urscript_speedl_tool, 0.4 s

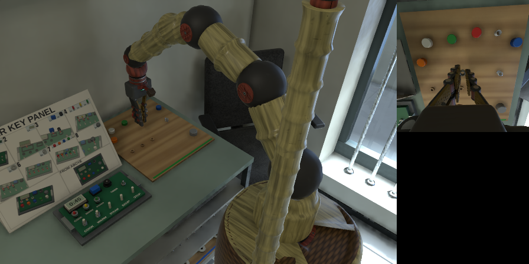R -208 878 1155, 0 100 0, 70 1 72, 11. Base. Camera 946, 1 63 78, 100 -2 0

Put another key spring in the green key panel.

speedl(in_tool([-0.130, -0.147, -0.031, 0.00, 0.00, 0.00]), a=5)
rq_move(238)
set_base([0.000, 0.000, 0.000])
